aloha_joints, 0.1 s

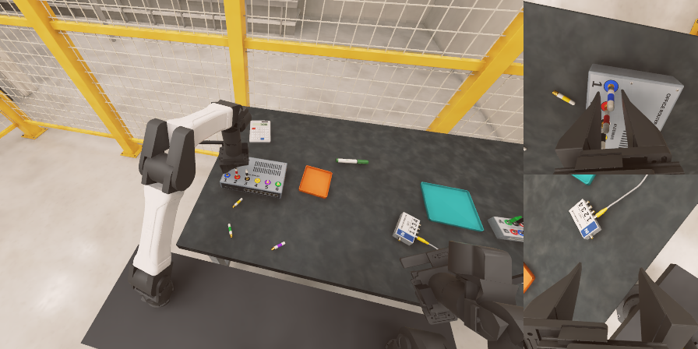R joints 3 -56 144 63 104 -116, 237 -370 184, 49 -21 -85, -81 -48 -35, 75. L joints 10 41 68 71 90 -64, 484 263 87, -1 0 -100, 96 27 -1, 27. Camera 27 17 699, 59 14 -79, 22 -98 0
[0.177, 0.721, 1.195, 1.236, 1.565, -1.125, 0.37, 0.053, -0.984, 2.520, 1.091, 1.812, -2.032, 1.00]

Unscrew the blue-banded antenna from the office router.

[0.188, 0.641, 1.329, 1.179, 1.564, -1.548, 0.37, 0.053, -0.984, 2.520, 1.091, 1.812, -2.032, 1.00]
